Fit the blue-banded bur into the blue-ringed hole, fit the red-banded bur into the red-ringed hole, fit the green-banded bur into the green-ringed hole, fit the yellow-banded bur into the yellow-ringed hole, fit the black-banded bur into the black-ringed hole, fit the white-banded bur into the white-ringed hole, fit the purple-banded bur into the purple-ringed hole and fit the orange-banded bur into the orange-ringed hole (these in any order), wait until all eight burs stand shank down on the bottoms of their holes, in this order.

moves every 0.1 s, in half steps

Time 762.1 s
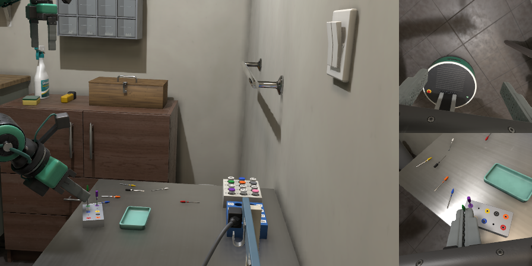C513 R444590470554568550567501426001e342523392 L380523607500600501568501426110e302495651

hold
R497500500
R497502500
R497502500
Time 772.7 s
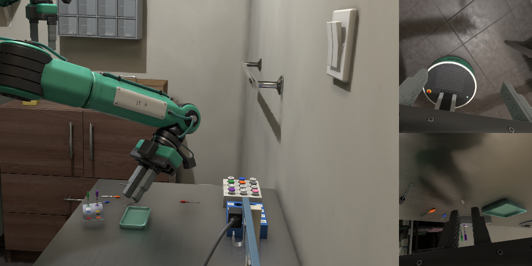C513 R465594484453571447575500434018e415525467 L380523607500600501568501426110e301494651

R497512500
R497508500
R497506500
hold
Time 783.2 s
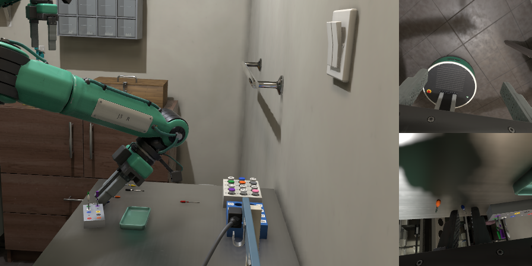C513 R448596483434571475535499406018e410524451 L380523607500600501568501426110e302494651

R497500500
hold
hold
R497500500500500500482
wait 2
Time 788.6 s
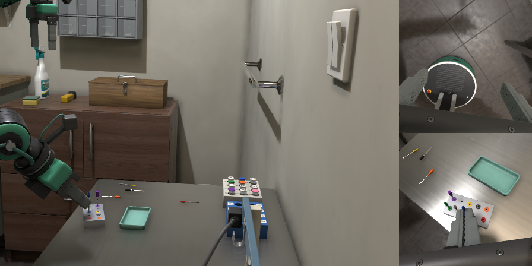C513 R446590463549574546568501427001e341527393 L380523607500600501568501426110e302495651

hold
hold
hold
hold
R497500500
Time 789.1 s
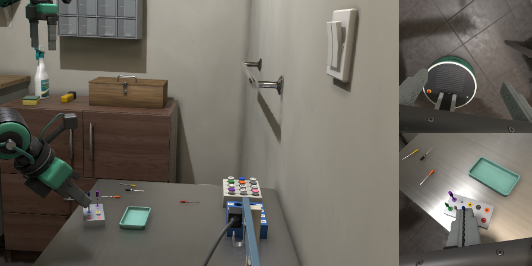C513 R446590463549574546568501427001e340527393 L380523607500600501568501426110e302495651

hold
R497500500
R499500501
R499502501
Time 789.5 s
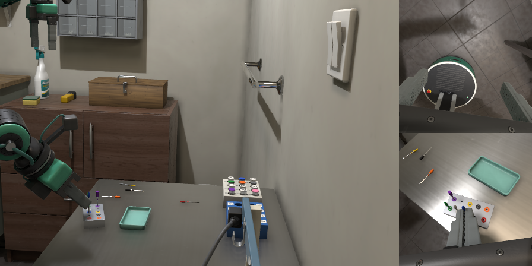C513 R446590463549574546568501427001e341527393 L380523607500600501568501426110e302495651

hold
R497498500
hold
hold
R497502500
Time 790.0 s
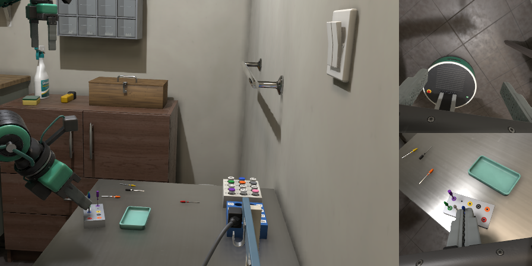C513 R446591463549574546568501427001e341527393 L380523607500600501568501426110e302495651

R497506500
R497506500
R497504500e505508503
R499504501
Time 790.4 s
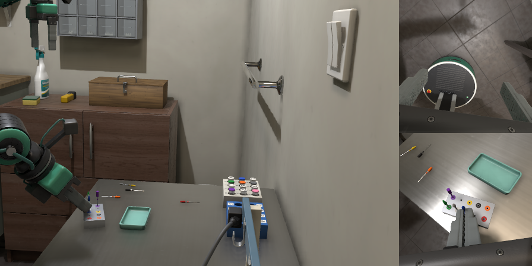C513 R446592463549574546568501427001e341528393 L380523607500600501568501426110e302494651

hold
R497500500
R497498500500500500514
R497498500500500500508
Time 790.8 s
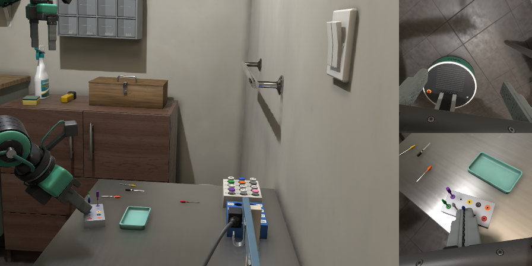C513 R446593463549574546568501427007e341528393 L380523607500600501568501426110e302494651

hold
hold
R497496500
R490486495
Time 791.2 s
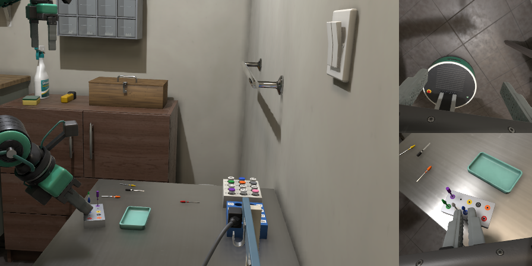C513 R446593463549574546568501427008e341528393 L380523607500600501568501426110e302494651

R485476489
R482464495501502507500
R486458505503506519500
R493462525508512539500
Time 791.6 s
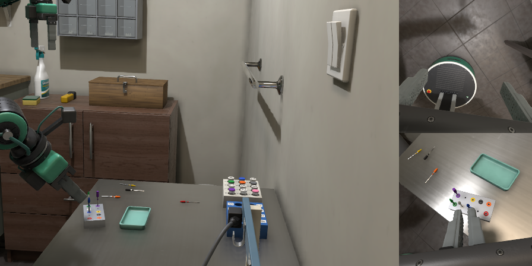C513 R443587462545576546566506425008e339526392 L380523607500600501568501426110e302494651

R499470541511518557500e580480520
R505476554509522564500e599478530
R510480563505524565504e612480542
R511486570500524564500
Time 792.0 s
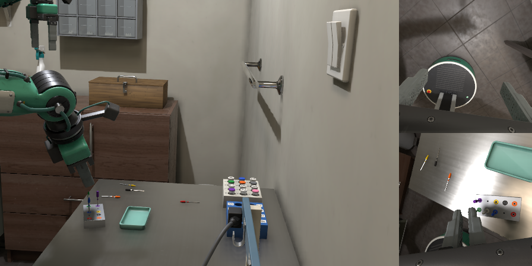C513 R445581474512588546541538417012e357522398 L380523607500600501568501426110e302495651

R514490576496524562506
R518496578492524560500
R519500579486524560504
R521504581484524560500
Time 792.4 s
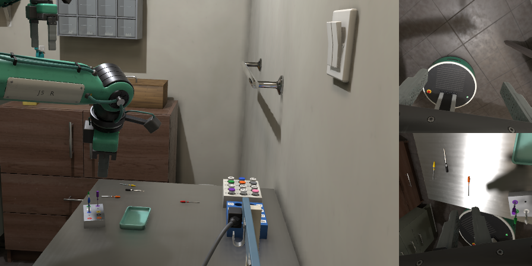C513 R450581490479589541507543410020e382518413 L380523607500600501568501426110e302494651

R521508581480524558503
R521512575477524558500
R520516571473522556504
R518518562469520552500e581508639
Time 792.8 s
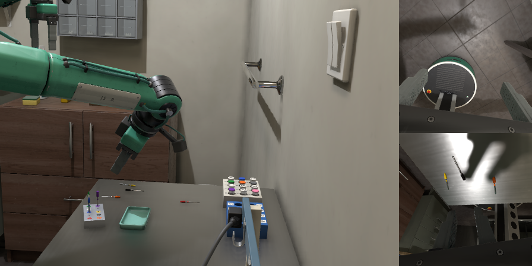C513 R455584505449580531477522405027e403517437 L380523607500600501568501426110e302494651

R515520553469518546503e567516639
R510522542475512535500e547524619
R504526529485508522500e530524588
R500522516491504511500e514518555
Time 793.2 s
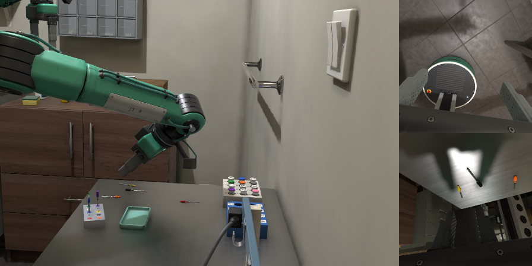C513 R458589513434571524466501406030e413521460 L380523608500600501568501426110e302494651

R500514506
R499506501
R499500501
hold
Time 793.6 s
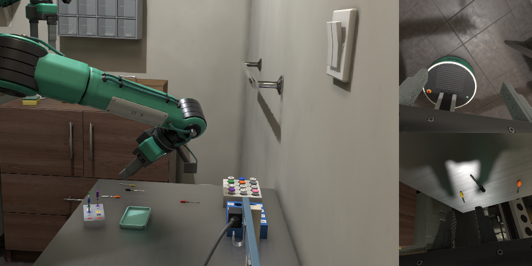C513 R458591514433571524466500406030e414522463 L380523607500600501568501426110e302494651

hold
hold
R496508498500502500489
R496518498
R497522500500502500500
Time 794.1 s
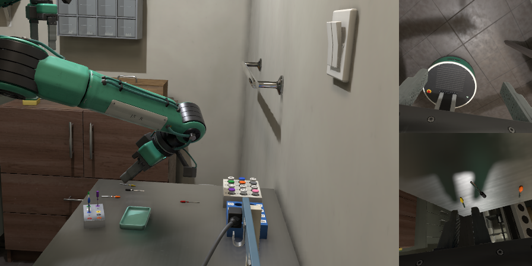C513 R458593513433571524465500406019e414523464 L380523607500600501568501426110e302494651

R499518501
R497512500501502499500
R496508501
R496504498
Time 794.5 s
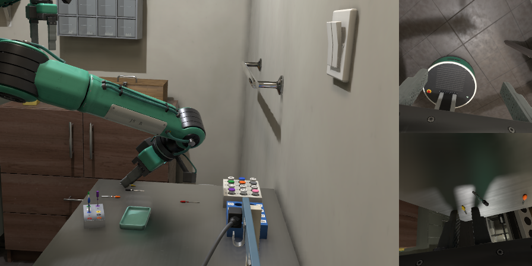C513 R459596514434570526464500407019e414525464 L380523607500600501568501426110e302494651

hold
hold
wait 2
R497500500
R497498500499500499500
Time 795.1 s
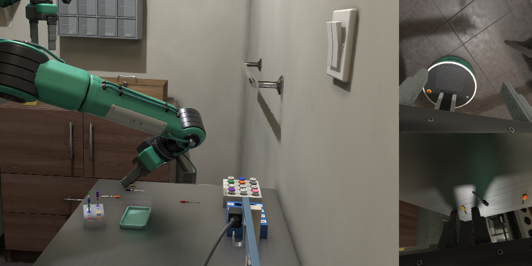C513 R459596514434570526464500407019e414525465 L380523607500600501568501426110e302494651

hold
hold
hold
R497498500500500500482
hold
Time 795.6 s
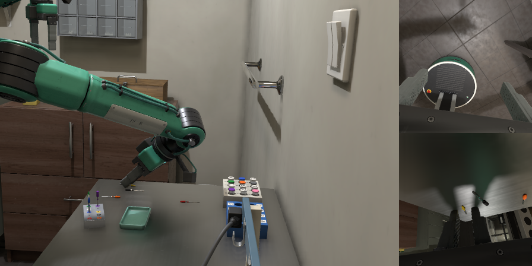C513 R459596513434571525464500407015e414525464 L380523607500600501568501426110e302494651

R497498500
hold
hold
hold
R497484497
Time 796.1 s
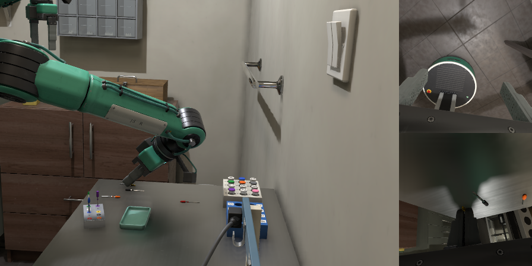C513 R459596513434570526464500407001e414525464 L380523607500600501568501426110e302494651

R496470493503496497500
R494458478516486491500
R494456466532472485500
R494460457545462479500
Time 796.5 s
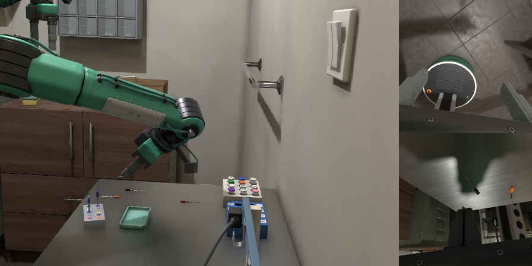C513 R458589509435571527474513404001e412522457 L380523607500600501568501426110e302494651

R494470457548458476500
R494476454548456473500e484492455
R494480454547456474500e485494462
R494482451546458473500e484496461
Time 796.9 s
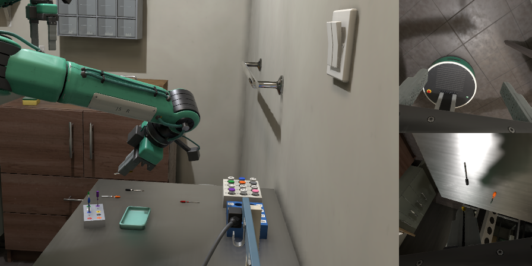C513 R457584500440573533509547412001e408520446 L380523607500600501568501426110e302495651

R496484450544458474500
R495484449544458471500
R495488449543458470500
R495490446543456470500
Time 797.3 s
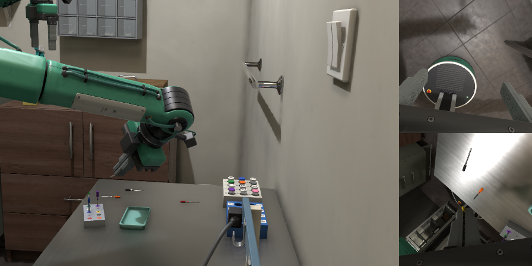C513 R457582491443573538540565435001e402520436 L380523607500600501568501426110e302495651

R496492447540456470500
R496494447539458468500
R496496450540458467500
R496498453540456467500
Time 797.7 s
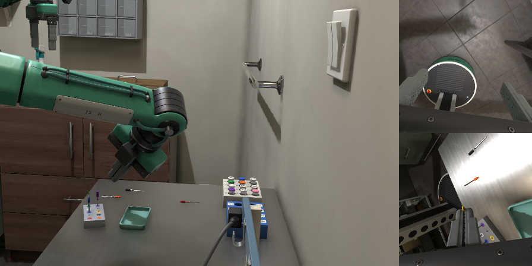C513 R456581478448574544573565477001e397519429 L380523607500600501568501426110e302495651

R497498454539456465500
R497500457538458464500
R495502459536458463500
R495502464536456463500
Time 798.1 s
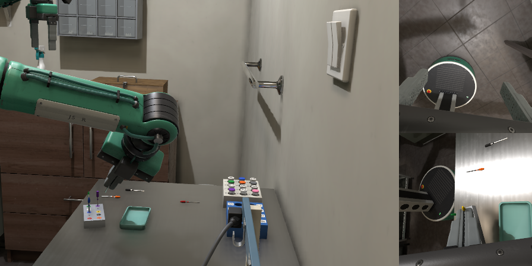C513 R456582469453574549588544518001e393519423 L380523607500600501568501426110e302495651

R495504467536456463500
R495506473533456462500
R493508477529460463500
R491510484523470472500
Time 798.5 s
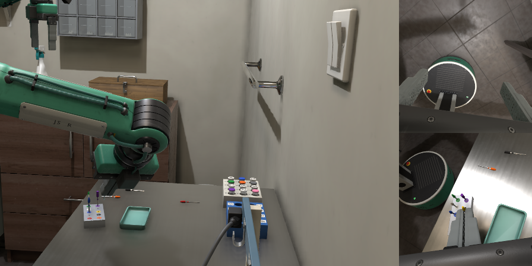C513 R455583463457574553584511553001e390518420 L380523607500600501568501426110e302495651

R491512487515482481500
R490514495508490491500
R490512501
hold
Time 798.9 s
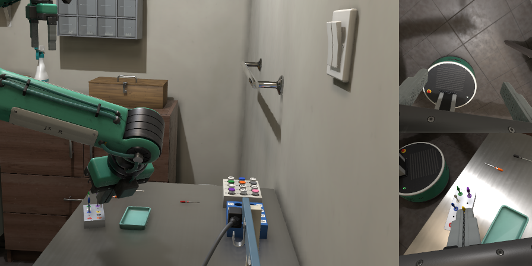C513 R454587462459573554580500560001e388518419 L380523607500600501568501426110e302495651

R496500501
hold
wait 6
R493500504
R488504508
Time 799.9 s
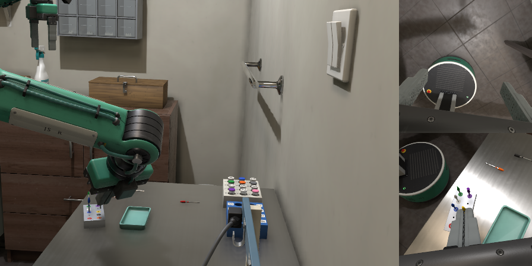C513 R454587462459573554580500560001e388518418 L380523607500600501568501426110e302495651

R490504506
R493502504
R496502501
hold
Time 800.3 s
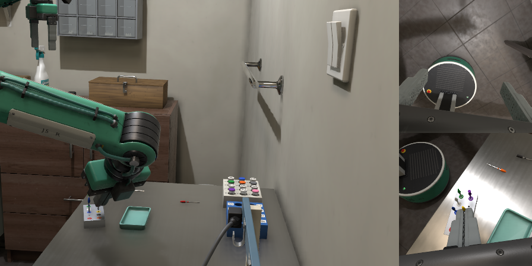C513 R452588463459573554580500560001e388518418 L380523607500600501568501426110e302495651

R497500500
R497500500
R497500500
R497500500
